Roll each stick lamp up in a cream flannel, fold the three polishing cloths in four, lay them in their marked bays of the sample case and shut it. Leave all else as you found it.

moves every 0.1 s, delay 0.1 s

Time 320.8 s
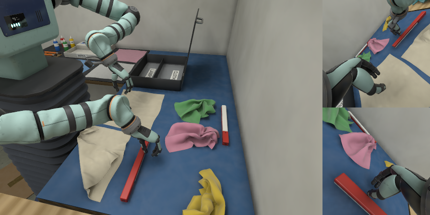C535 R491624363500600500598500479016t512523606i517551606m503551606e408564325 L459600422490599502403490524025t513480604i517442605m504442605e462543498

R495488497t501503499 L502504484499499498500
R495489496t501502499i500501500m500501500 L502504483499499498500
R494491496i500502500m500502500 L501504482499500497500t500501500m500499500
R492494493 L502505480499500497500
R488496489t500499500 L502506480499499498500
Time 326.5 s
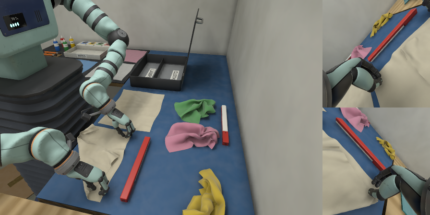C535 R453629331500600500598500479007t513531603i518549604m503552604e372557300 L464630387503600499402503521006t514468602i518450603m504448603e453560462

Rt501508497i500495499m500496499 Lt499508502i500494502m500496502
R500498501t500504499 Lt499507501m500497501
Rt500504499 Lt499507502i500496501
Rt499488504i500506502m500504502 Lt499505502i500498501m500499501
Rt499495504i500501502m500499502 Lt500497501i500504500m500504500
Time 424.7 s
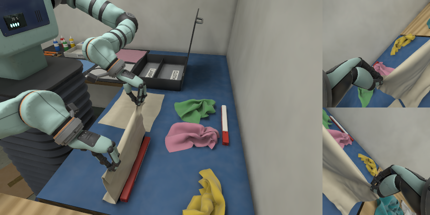C535 R469599327513599497597486479000t513537602i518547604m503546603e374556299 L482590384514599498403514520000t512467604i518461605m506462605e463545464

R516517497499499499500 L519518496499502498500e500497495
R516515497 L520516496499502497500e500499495
R516514497500500498500 L520515495499502497500e499500494
R517512496 L521514495499503497500e498500493
R518510496 L522512495498503497500e498499492
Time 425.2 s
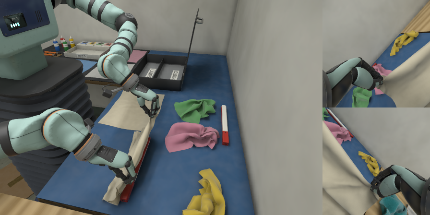C535 R478608325515599497597485480000t512537602i518547604m503546603e380560303 L493600381518598497404518523000t512467604i518461605m506462605e463545461

R518510497499500499500 L522512495498502497500e498499491
R518509497 L523511495498502496500
R518508497 L523509495499503496500
R517507497500500499500 L521508496499503497500
R514506497 L517507496498502497500
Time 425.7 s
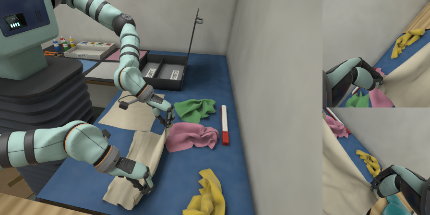C535 R489615322516599496597484480000t512537602i518547604m503546603e389561308 L506608377523597494407524527000t512467604i518461605m506462605e461544456

R510504498 L513505497498502497500
R505500500 L506501499
hold
hold
L499499501
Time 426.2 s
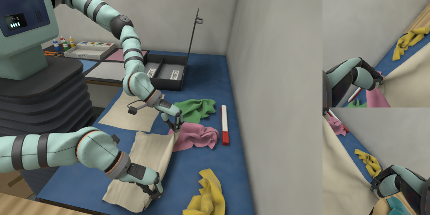C535 R494617321516599497596483480000t512537602i518547604m503546603e394561310 L513611376526596492409527530000t512467604i518461605m506462605e460545453

hold
hold
hold
hold
R503500500499500498500 L501501501500500499500
R506502499 L503505501
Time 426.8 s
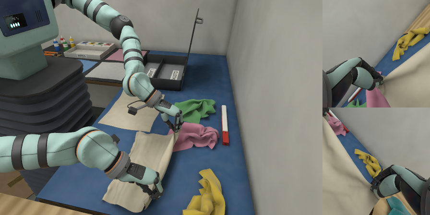C535 R494617321516599497596483480000t512537602i518547604m503546603e394561310 L513611376526596491409528530000t512467604i518461605m506462605e459545452

R507503499499501498500 L503508500499500498500
R508503499499501497500 L504509500499500497500
R507506499499500497500 L504510500499500497500
R506508499500500497500 L504510500499500497500
R505509500500500497500 L503510500
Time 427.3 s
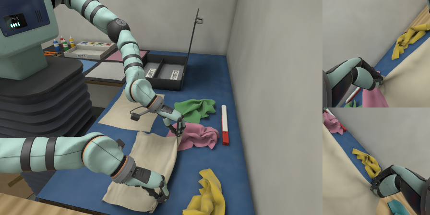C535 R498621320521598495595479479000t512537602i518547604m503546603e396563314 L515616375530595491410531529000t512467604i518461605m506462605e456548448

R503508500499500498500 L503509501499500498500
R501504500 L501504501
hold
hold
L499498502
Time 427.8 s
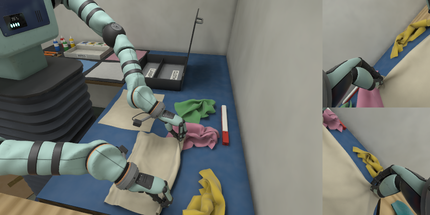C535 R500625320524597495595476480000t512537602i518547604m503546603e398565316 L517620375532594490411534529000t512467604i518461605m506462605e453550445

hold
hold
L499498502
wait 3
Li498513493
Rt501502499i499497499m500501501 Lt502486495i499508496m498502498
Rt500494501i500502500m500504501 L498497501t501500499i500494500m498493500
R499497502t500490502i500504501m500505502 Lt501501501i500494501m499491501
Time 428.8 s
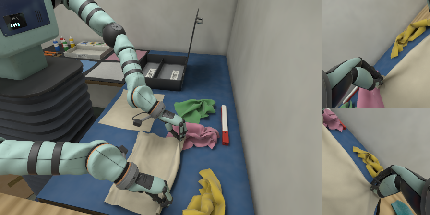C535 R500625320524597495595476479000t512537602i518547605m503547604e398565316 L517620375532594490411534529000t512465603i518460605m505462604e453550445

R499496502t501485502i500509501m500508501 L499497501t501510502i501487502m500490501
R499496502t500492502i500505501m500504501 L499496501t500505502i500494501m499494501
R497492503501500500500t500491500i500508500m500507500 L496493501500500501500t500508500i500492500m499492500
R495487504501500501500t500498500i500502500m500502500 L493489501501499503500t500501500i499499500m499497500e507493504
R493482506500500503500t500494500i500507500m500507500 L490484500501498504500t500506500i500494500m500493500e509490506
